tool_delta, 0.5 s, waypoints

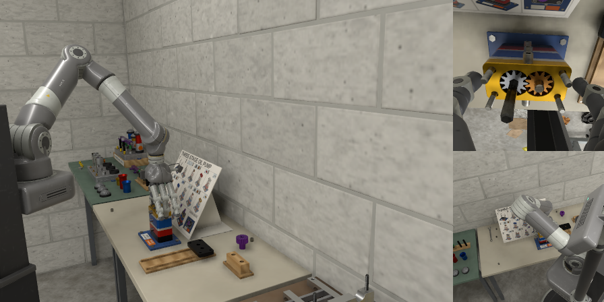R -271 515 1450, -1 100 -1, 46 0 -89, 125, tips 0 -75 176, 30 114 165, 0 73 178, -30 115 166. Base. Camera 645, -1 21 98, 100 3 0

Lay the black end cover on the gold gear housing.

R500500480500500500501t500500500i500510492m500501500r500510492 B500500500
